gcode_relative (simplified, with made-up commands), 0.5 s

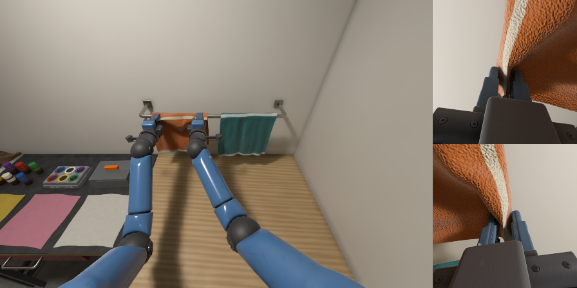R 810 79 1010, 100 2 0, 0 0 100, 23. L 805 278 1010, 100 2 0, 0 0 -100, 21. Base. Head 0 40. Camera 116 0 1433, 77 0 -64, 0 -100 0

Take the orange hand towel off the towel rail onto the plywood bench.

T1 G91 G1 X-7.8 Y-0.7 Z-0.9 A0.1 B-0.3 C0.0 S16.4
T2 G91 G1 X-7.0 Y0.0 Z-0.7 A0.0 B0.0 C0.0 S13.1
